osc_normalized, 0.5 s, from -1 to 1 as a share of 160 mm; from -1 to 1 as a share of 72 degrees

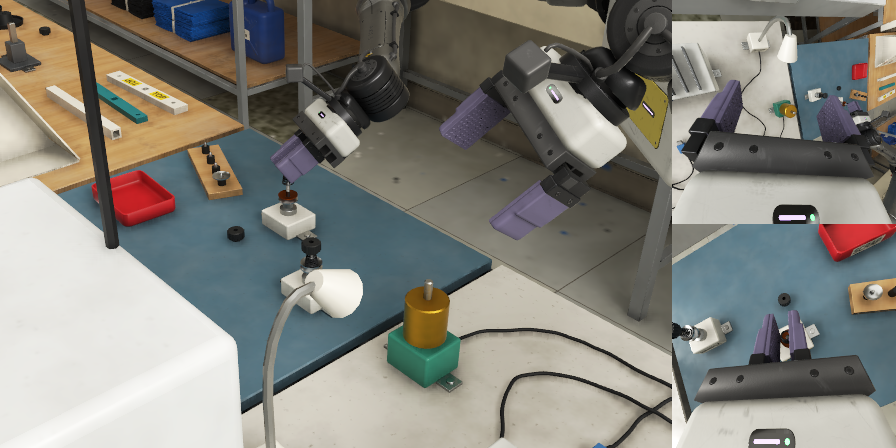R 546 -88 905, 77 27 -57, 33 -94 0, 14. L 377 408 1152, 68 -7 -73, 27 -90 34, 94. Base. Camera 540 1034 1490, -5 -85 -52, -100 5 1

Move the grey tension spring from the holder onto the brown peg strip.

[0.111, -0.139, 0.115, -0.004, 0.005, -0.039, 0.75, 0.000, 0.000, 0.000, 0.000, 0.000, 0.000, -1.00, 0.000, 0.000, 0.000]
